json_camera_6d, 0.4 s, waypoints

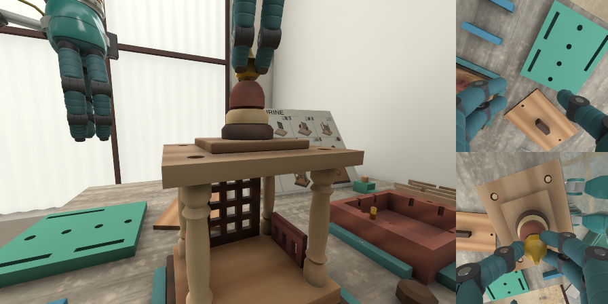R 20 -95 174, 0 99 11, 12 11 -99, 15, tips 0 -15 145, 12 17 146, -12 17 146. L -194 -34 227, 0 99 14, -68 -10 72, 55, tips 0 36 145, 12 -35 147, -12 -35 147. Base. Camera 199, 0 -99 -14
{"right": {"position": [0.020, -0.095, 0.174], "rotation": [0.993, -0.012, 0.118, 0.118, 0.106, -0.987], "gripper": 0.015, "thumb": [0.000, -0.015, 0.145], "index": [0.012, 0.017, 0.146], "middle": [-0.012, 0.017, 0.146]}, "left": {"position": [-0.194, -0.034, 0.227], "rotation": [-0.729, 0.093, -0.678, -0.684, -0.102, 0.722], "gripper": 0.055, "thumb": [0.000, 0.036, 0.145], "index": [0.012, -0.035, 0.147], "middle": [-0.012, -0.035, 0.147]}, "base": [0.000, 0.000, 0.000]}

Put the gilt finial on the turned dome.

{"right": {"position": [0.022, -0.094, 0.174], "rotation": [0.733, 0.105, -0.672, -0.679, 0.067, -0.731], "gripper": 0.000, "thumb": [0.000, 0.000, 0.139], "index": [0.012, 0.004, 0.141], "middle": [-0.012, 0.004, 0.141]}, "left": {"position": [-0.195, -0.036, 0.227], "rotation": [-0.729, 0.095, -0.678, -0.684, -0.104, 0.722], "gripper": 0.055, "thumb": [0.000, 0.037, 0.145], "index": [0.012, -0.036, 0.147], "middle": [-0.012, -0.036, 0.147]}, "base": [0.000, 0.000, 0.000]}
